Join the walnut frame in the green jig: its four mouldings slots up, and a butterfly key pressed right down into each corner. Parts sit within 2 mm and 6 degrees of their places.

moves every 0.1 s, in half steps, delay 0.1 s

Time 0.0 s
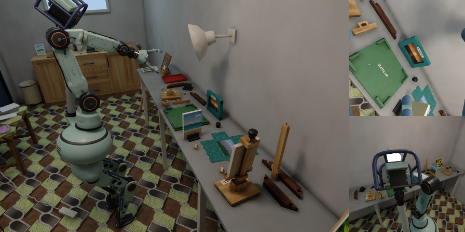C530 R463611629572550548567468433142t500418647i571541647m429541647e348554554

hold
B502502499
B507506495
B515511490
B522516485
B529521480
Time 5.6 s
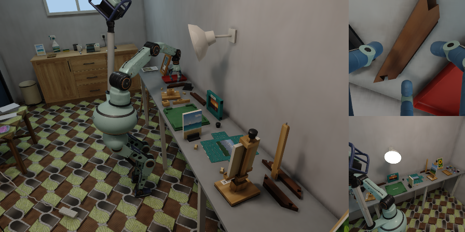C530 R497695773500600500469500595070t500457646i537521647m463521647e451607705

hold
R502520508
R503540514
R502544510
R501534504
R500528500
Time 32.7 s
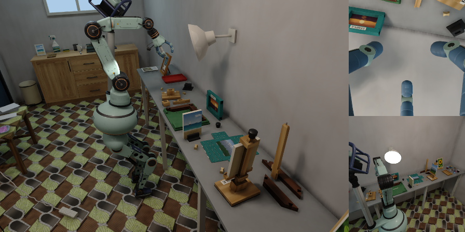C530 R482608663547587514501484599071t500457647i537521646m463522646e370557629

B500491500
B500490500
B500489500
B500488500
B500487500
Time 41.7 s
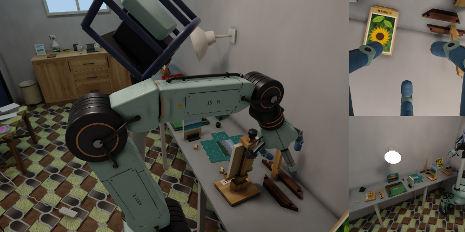C530 R572608375547587514500484599071t500457647i537521646m463522646e461557340

B500485500
B500487500
B500488500
B500489500
B500490500
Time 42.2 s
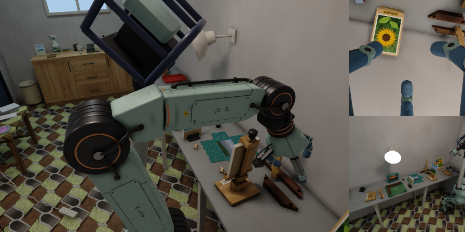C530 R574608367547587514500484599071t500457647i537521646m463522646e463557332

B500491500
B500492500
B499494500
B499495500
B500496500
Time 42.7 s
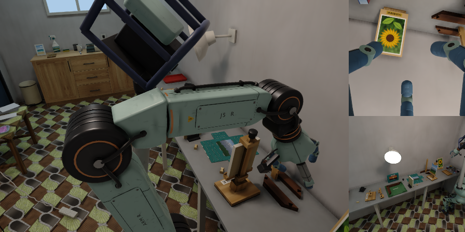C530 R576608363547587514500484599071t500457647i537521646m463522646e464557328

B500497500
hold
hold
hold
hold
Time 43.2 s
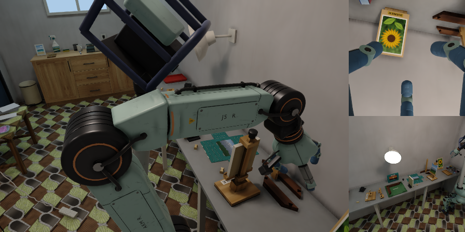C530 R576608361547587514500484599071t500457647i537521646m463522646e465557327

hold
hold
R501502504500498500500
R512518516497488497500
R524536533492476494500
R537554551487466491500
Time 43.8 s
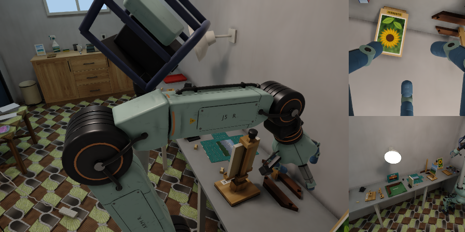C530 R577609363547587515496485599071t500457647i537521646m463522646e466556326

R543564560487458489500
R544570566485454487500
R543572568483454488500
R541572568483454490500
R540574566483454490500
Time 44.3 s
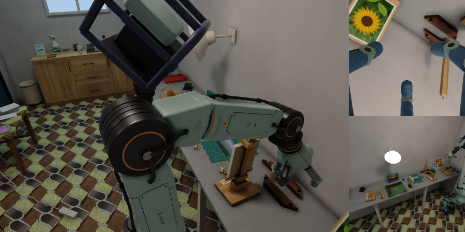C530 R588626379549585521459501591071t500457647i537521646m463522646e483553328

R540574566481454490500
R539574567481452490500
R538576565479452491500
R538574565478454493500
R536576563477454497500
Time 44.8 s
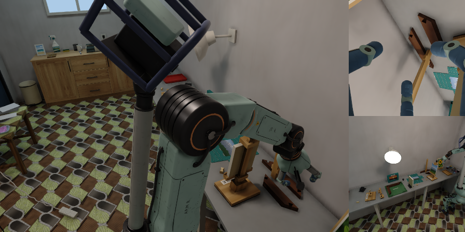C530 R599646397545585526425521563071t500457647i537521646m463522646e506553339

R536578563477454499500
R533580562476454504500
R531580560473454508500
R526584559471454515500
R520588557470456520500
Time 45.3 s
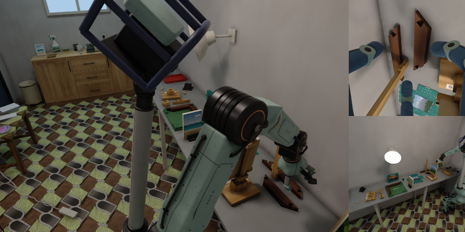C530 R608668414533592522406529520071t500457647i537521646m463522646e530563357

R511590555471456525500
R502588553472458527500
R492574545475464526500
R488552536482474521500
R492526518492488510500
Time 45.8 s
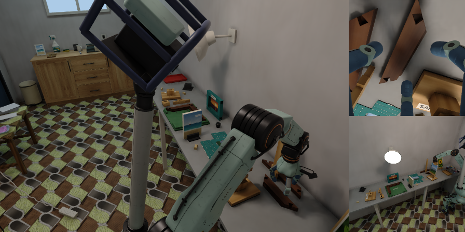C530 R609691429504600503403505475071t500457647i537521646m463522646e550585377

hold
hold
hold
R500524498
R496546499500498500500
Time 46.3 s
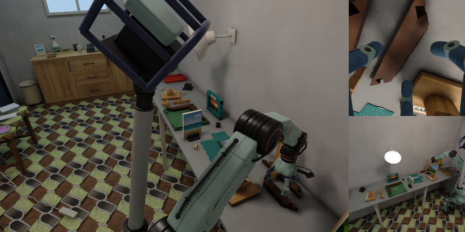C530 R608694431500600500405500470071t500457647i537521646m463522646e552590380

R496546499
R498534500
R500530498
R500526500
R500518500
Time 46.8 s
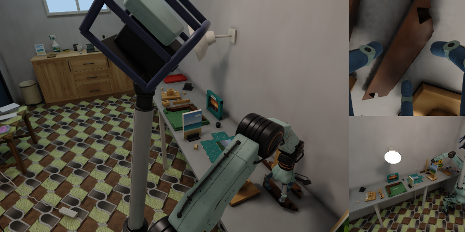C530 R607705430500600500405500469071t500457647i537521646m463522646e554594382

R500512500
R500508500
hold
hold
hold
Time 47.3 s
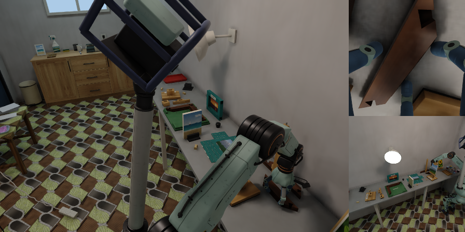C530 R607708431500600500405500469071t500457647i537521646m463522646e555596383

Rt500512500i490494500m510494500
hold
Rt500512500i490494500m510494500
Rt500502499i499499499m501498499
Rt500506498i496495498m504495498
Rt500510496i492492496m508492496
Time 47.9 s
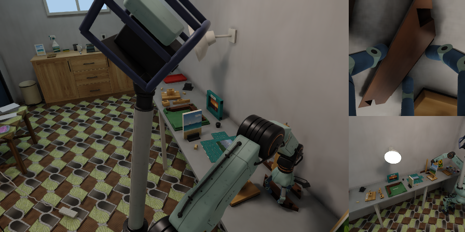C530 R607708431500600500405500469056t500464647i530519647m470519647e555596383

Rt500511496m509491496
Rt500512497i490493497m512491496
Rt500512497i493495498
Rm509491497
Rt500512497i494493498m506493498
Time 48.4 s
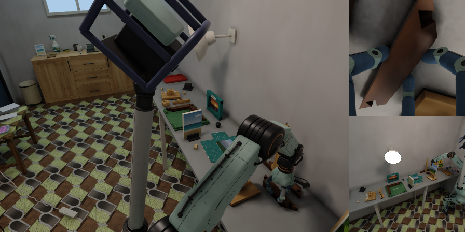C530 R607708431500600500405500469043t500467646i523516644m478516644e555596383

R499486496501498498500
R499460488503496497500
R499436469505490495500
R496422450506482490500
R497414437509482486500
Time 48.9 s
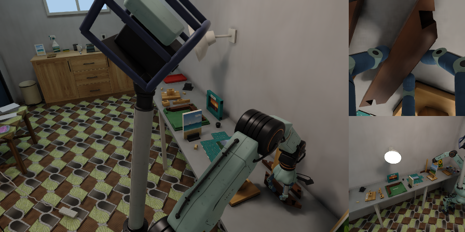C530 R607698426503600503407504464042t500467646i521516644m479516645e552589379

R500414432510488483500
R502412440512500481500
R508406455516516480500
R511400471520532481500
R512398483523542484500i497492498m503493498
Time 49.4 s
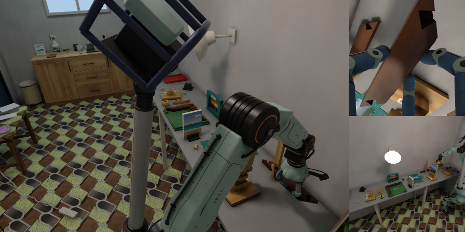C530 R608673411522596515409526467041t500467646i521516644m479516645e537568361

R510396491526544488500
R506394499526542490500
R501392504525538492500
R496394509521530495500
R494396520518524498500
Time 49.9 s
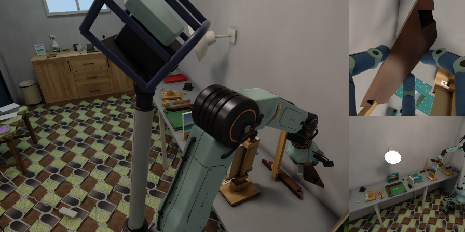C530 R610644410539589525408537511041t500467647i521516644m479516645e521558350

R493400532516518500500m502492498
R494402543515512501500
R495406548513508501500
R495414547510504500500
R494432536506502501500
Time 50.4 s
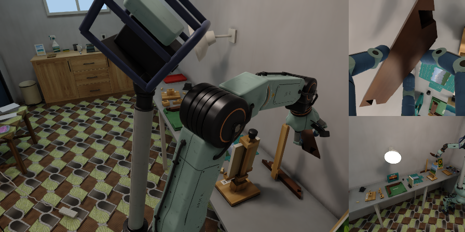C530 R609617420543585531410534528042t500467647i521516644m479516645e515556346

R497456521504502501500
R500482508
hold
Ri498491498m502492498
hold
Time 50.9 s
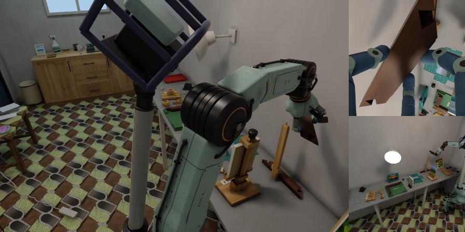C530 R608610424543584533411533530042t500467647i521516644m479516645e516556347

hold
B500502500
B500505500
R499500502 B500507500
B500510500
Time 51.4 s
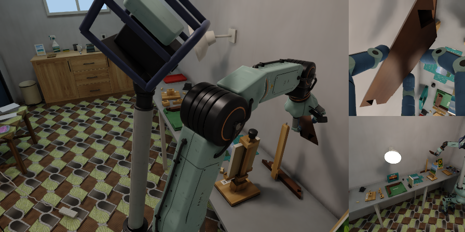C530 R608610425543584533411533530042t500466647i521515644m479515645e515556348

B500512500
B499514500
Rm501491498 B499516500
B500518500
B500521500
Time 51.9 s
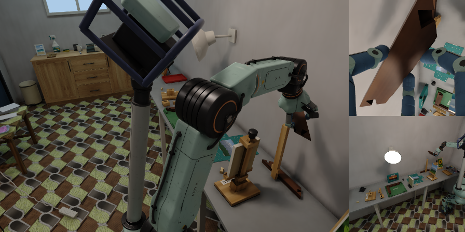C530 R605610432543584533411533530042t500466647i521515644m479515645e513556355

B499523500
Ri495495498m505495498 B499525500
B499526500
B500528500
B500530500
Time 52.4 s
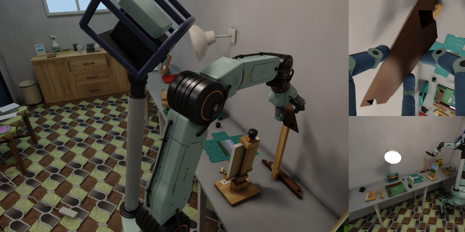C530 R600610445543584533411533530041t500467647i521516644m480516645e509556367

Ri496493498m504492498 B499531500
B499532500
B499534500
B499535500
B499537500
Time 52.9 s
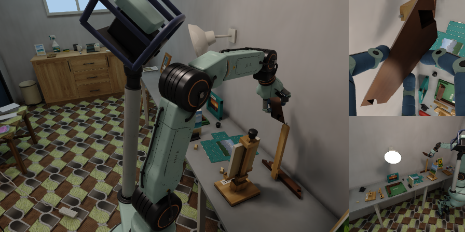C530 R595610461543584533411533530041t500467647i520516644m480516645e503556383

B499537500
B499538500
B499539500
B499539500
B499540499
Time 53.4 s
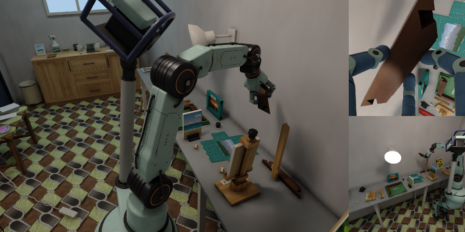C530 R588610481543584533411533530041t500467647i520516644m480516645e496556403

Ri497492498m503491497 B499540499
B499540500
B499540500
B499540500
B499539500
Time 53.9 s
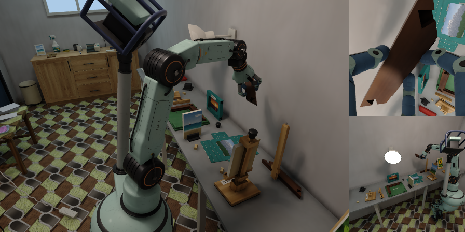C530 R580610502543584533411533530041t500467647i520516644m480516644e489556423

B499539500
B499538500
B499537500
B500537500
B500536500
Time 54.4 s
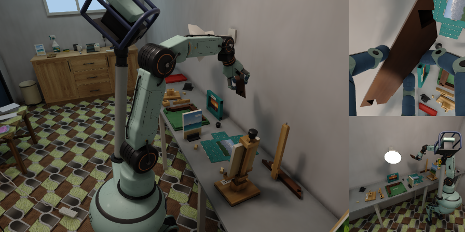C530 R573610522543584533411533530041t500467647i520516644m480516644e482556443

B499535500
B499534500
B499532500
B499530500
B499529500
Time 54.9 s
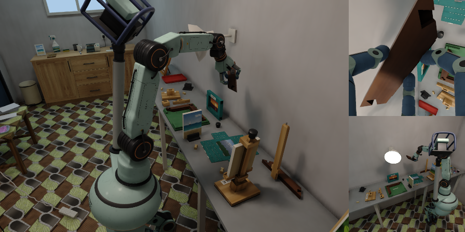C530 R567610539543584533411533530041t500467647i520516644m480516644e475556461

B499527500
Ri498492498m502491498 B500525500
B500523500
B500521500
B499519500
